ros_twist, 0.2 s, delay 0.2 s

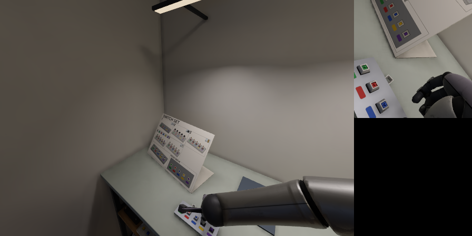R 467 -68 49, -1 12 -99, 96 -26 -4, 15, tips 14 20 90, 14 59 91, 5 36 62, -8 34 56. Base. Camera 143 6 562, 93 7 -36, 7 -100 0

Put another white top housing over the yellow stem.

twist: {linear: {x: 0.033, y: 0.020, z: -0.002}, angular: {x: 0.12, y: 0.02, z: 0.70}}
gripper: {position: 0.015}
thumb: {thumb_x: 0.000, thumb_y: 0.000, thumb_z: 0.000}
index: {index_x: 0.000, index_y: 0.000, index_z: 0.000}
middle: {middle_x: 0.000, middle_y: 0.000, middle_z: 0.000}
ring: {ring_x: 0.000, ring_y: 0.000, ring_z: 0.000}
cmd_vel: {linear: {x: 0.000, y: 0.000}, angular: {z: 0.00}}
